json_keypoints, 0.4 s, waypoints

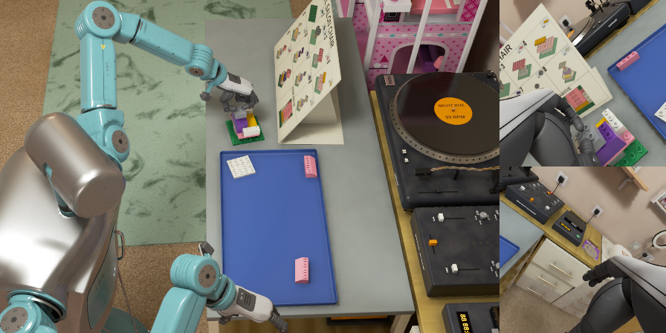R 533 -131 249, 0 0 -100, 100 0 0, 96, tips 15 -12 123, 21 106 124, 4 106 125. L 368 591 92, 1 0 -100, -92 -39 -1, 8, tips 18 -31 106, 18 -62 108, 6 -45 63. Base. Camera 614 -725 1500, -10 62 -78, 98 18 2
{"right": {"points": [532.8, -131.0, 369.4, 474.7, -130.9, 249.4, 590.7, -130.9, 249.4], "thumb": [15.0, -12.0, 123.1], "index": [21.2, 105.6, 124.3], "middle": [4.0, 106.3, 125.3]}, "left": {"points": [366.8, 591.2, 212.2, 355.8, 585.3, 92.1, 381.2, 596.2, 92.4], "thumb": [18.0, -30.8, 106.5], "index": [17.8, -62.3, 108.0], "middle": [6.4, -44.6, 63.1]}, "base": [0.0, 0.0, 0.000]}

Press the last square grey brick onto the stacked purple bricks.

{"right": {"points": [532.6, -130.9, 369.4, 474.6, -130.9, 249.4, 590.6, -130.9, 249.4]}, "left": {"points": [366.1, 592.0, 209.8, 359.3, 587.9, 89.6, 377.8, 595.6, 90.0], "thumb": [18.1, -35.9, 104.1], "index": [19.1, -55.6, 104.9], "middle": [6.4, -44.6, 63.8]}, "base": [0.0, -0.1, 0.000]}
